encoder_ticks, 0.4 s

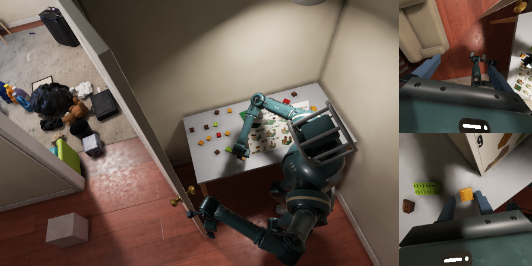R joints 81 36 -116 104 -108 78 -8, 391 -202 50, -3 -26 -96, -99 12 0, 47. L joints -22 133 35 84 129 -98 19, 431 367 491, 0 0 -100, 0 -100 0, 110. Torso joints 428. Base. Camera 271 639 1625, 23 -52 -82, -97 -21 -14
2971,2455,732,3234,814,2932,1955,47,1802,3565,2443,3006,3519,929,2260,110,428,0,0,2048

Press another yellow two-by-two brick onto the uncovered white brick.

2937,2438,714,3199,785,2898,1961,9,1801,3564,2442,3008,3518,930,2260,110,429,0,0,2048
